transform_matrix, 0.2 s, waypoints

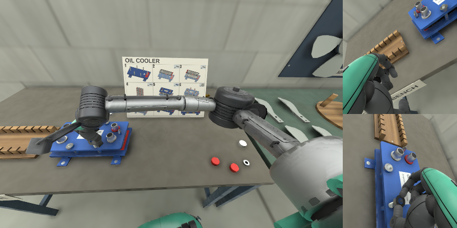R 420 167 948, 1 1 -100, 68 73 1, 8, tips 18 31 106, 18 62 108, 6 45 63, -10 43 56, -22 42 51. L 300 467 978, 1 -1 -100, -99 17 -1, 28, tips 16 -17 107, 16 -76 107, 7 -44 74, -10 -40 66, -22 -39 60. Base. Head -15 36. Camera 141 -23 1297, 70 -21 -68, -26 -97 3
right matrix: -0.734 0.679 0.005 0.420 0.679 0.734 0.005 0.167 0.000 0.007 -1.000 0.948; gripper: 0.008; thumb: 0.018 0.031 0.106; index: 0.018 0.062 0.108; middle: 0.006 0.045 0.063; ring: -0.010 0.043 0.056; little: -0.022 0.042 0.051
left matrix: -0.166 -0.986 0.005 0.300 -0.986 0.166 -0.008 0.467 0.007 -0.006 -1.000 0.978; gripper: 0.028; thumb: 0.016 -0.017 0.107; index: 0.016 -0.076 0.107; middle: 0.007 -0.044 0.074; ring: -0.010 -0.040 0.066; little: -0.022 -0.039 0.060
base: 0.000 0.000 0.000
head: -0.263 0.629

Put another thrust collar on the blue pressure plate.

right matrix: -0.734 0.679 0.005 0.420 0.679 0.734 0.006 0.167 0.000 0.008 -1.000 0.948; gripper: 0.000; thumb: 0.016 0.037 0.103; index: 0.020 0.052 0.102; little: -0.021 0.042 0.051
left matrix: -0.166 -0.986 0.005 0.300 -0.986 0.166 -0.008 0.467 0.007 -0.007 -1.000 0.979; thumb: 0.016 -0.018 0.107; ring: -0.010 -0.041 0.066
